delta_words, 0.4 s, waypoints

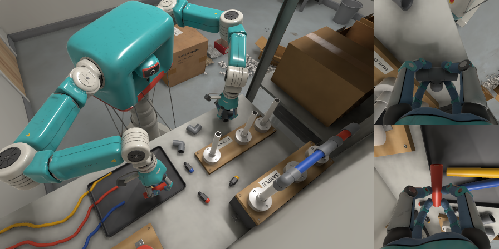R -70 649 194, 22 96 -19, 34 10 93, 25, tips 0 -19 122, 19 0 122, 0 19 122, -19 0 122. L 180 690 523, -1 100 -1, -74 0 67, 33, tips 0 21 121, 22 0 121, 0 -25 122, -25 0 122. Base. Camera 1580, 2 83 56, 100 -3 0

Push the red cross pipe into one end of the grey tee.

R right 77 up 84 away 53 tipaway 31 cw 24 tipright 9 close 15t500514493i480499489m500482491r518499490 L left 32 up 84 near 27 tipnear 10 ccw 13 tipleft 13 close 15t500472481i462500471m500542468r542500468 B500500500
